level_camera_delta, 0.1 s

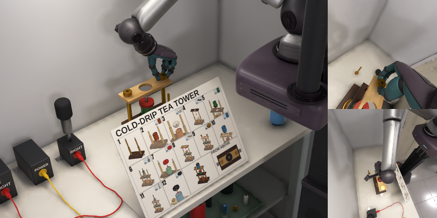R -49 904 1427, 0 100 0, 77 0 64, 16, tips 11 31 124, 25 61 125, 6 65 126, -10 43 56, -22 42 51. Base. Camera 1170, -3 59 81, 100 5 0

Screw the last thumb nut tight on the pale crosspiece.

R501500499500530500484t512536483i496481492m499478489r500500500l501499500 B500500500
